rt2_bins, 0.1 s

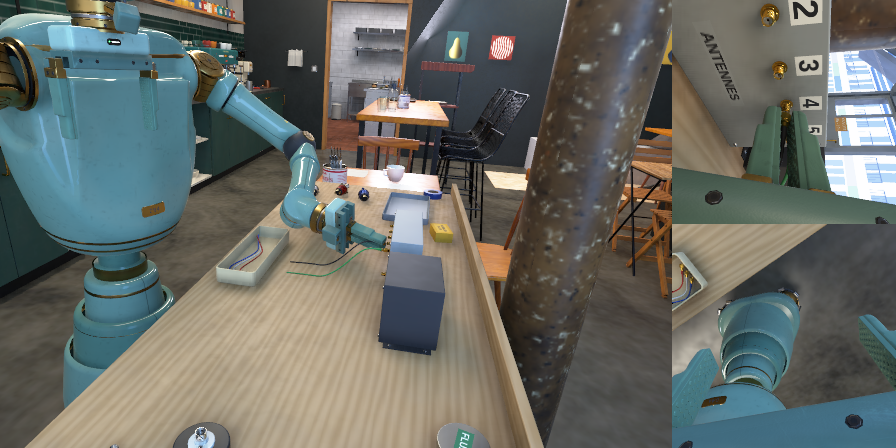R 385 -224 1161, 0 0 -100, 0 -100 0, 110. L 640 159 920, 99 -3 -13, 11 -32 94, 7. Base. Camera 947 -591 1255, -45 82 -35, 87 50 5

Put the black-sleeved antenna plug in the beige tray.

0 128 128 128 128 128 128 0 126 127 129 130 130 128 244 128 128 128
